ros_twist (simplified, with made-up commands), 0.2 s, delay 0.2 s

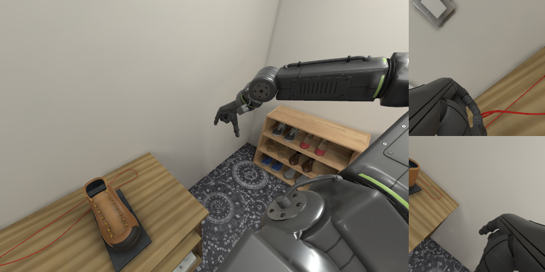R 376 -420 430, 0 0 -100, 100 0 0, 61, tips 13 -11 103, 13 89 104, 5 37 62, -9 34 55, -18 33 50. L 666 411 218, 8 1 -100, -99 -13 -8, 0, tips 15 -34 89, 16 -45 91, 5 -37 54, -8 -35 48, -18 -35 44. Base. Head -44 37. Camera 114 -60 732, 57 -55 -61, -70 -72 0

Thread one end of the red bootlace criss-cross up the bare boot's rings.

right_twist: {linear: {x: 0.012, y: -0.001, z: -0.004}, angular: {x: 0.00, y: 0.00, z: 0.00}}
right_gripper: {position: 0.061}
right_thumb: {thumb_x: 0.000, thumb_y: 0.000, thumb_z: 0.000}
right_index: {index_x: 0.000, index_y: 0.000, index_z: 0.000}
right_middle: {middle_x: 0.000, middle_y: 0.000, middle_z: 0.000}
right_ring: {ring_x: 0.000, ring_y: 0.000, ring_z: 0.000}
right_little: {little_x: 0.000, little_y: 0.000, little_z: 0.000}
left_twist: {linear: {x: 0.010, y: -0.001, z: -0.006}, angular: {x: 0.00, y: 0.00, z: 0.00}}
left_gripper: {position: 0.000}
left_thumb: {thumb_x: 0.000, thumb_y: 0.000, thumb_z: 0.000}
left_index: {index_x: 0.000, index_y: 0.000, index_z: 0.000}
left_middle: {middle_x: 0.000, middle_y: 0.000, middle_z: 0.000}
left_ring: {ring_x: 0.000, ring_y: 0.000, ring_z: 0.000}
left_little: {little_x: 0.000, little_y: 0.000, little_z: 0.000}
cmd_vel: {linear: {x: 0.000, y: 0.000}, angular: {z: 0.00}}
head: {pan: 0.00, tilt: 0.00}
